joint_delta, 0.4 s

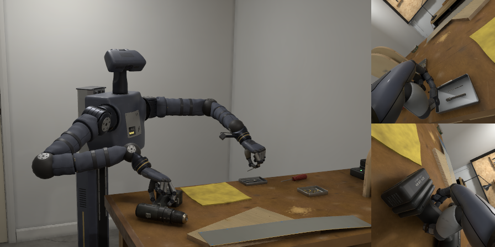R joints -12 69 4 134 32 -65 27, 455 -369 28, 22 -29 -93, 96 23 16, 39, tips 15 18 124, 24 72 125, 7 74 125, -10 43 56, -22 42 51. L joints 89 40 -99 89 -119 34 -150, 675 118 61, 26 -8 -96, -80 55 -26, 0, tips 18 -38 106, 20 -51 108, 6 -44 65, -10 -42 58, -22 -41 53. Torso joints 679. Camera 1151 -1770 612, -39 90 -18, 92 40 2

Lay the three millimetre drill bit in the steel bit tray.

R694429374405410332590485t506546482i497477493m499478491r500500500l501500500 L495503499499491497504500t501497498i500504498m500500500r500500500l500500500
